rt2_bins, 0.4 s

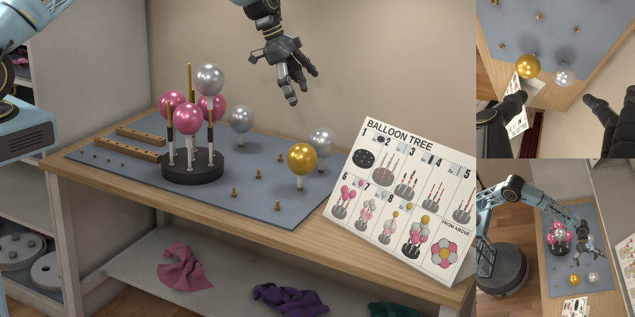R 906 -244 280, 16 -40 -90, 92 40 -1, 105, tips 0 -65 176, 30 125 157, 0 63 178, -30 124 157. Camera -535 -1323 910, 67 61 -43, 68 -74 0

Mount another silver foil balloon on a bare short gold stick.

0 161 97 74 129 129 164 79 128 128 128 128 128 128 128 128 128 128 128 128
